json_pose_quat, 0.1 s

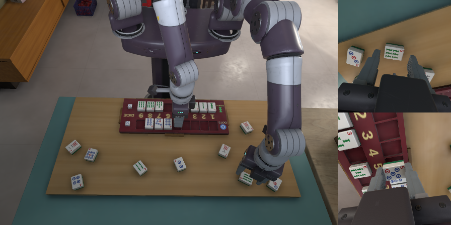R 402 9 79, 1 0 -100, 100 0 1, 39. L 596 226 71, 1 0 -100, -48 -88 -1, 54. Base. Camera 800 -38 710, -56 2 -83, -1 100 3
{"right": {"position": [0.402, 0.009, 0.079], "rotation": [0.004, 0.708, 0.707, 0.004], "gripper": 0.039}, "left": {"position": [0.596, 0.226, 0.071], "rotation": [0.002, -0.969, 0.245, -0.007], "gripper": 0.054}, "base": [0.000, 0.000, 0.000]}

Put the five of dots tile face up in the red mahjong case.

{"right": {"position": [0.403, 0.008, 0.075], "gripper": 0.029}, "left": {"position": [0.596, 0.227, 0.067], "rotation": [0.002, -0.971, 0.241, -0.007]}}
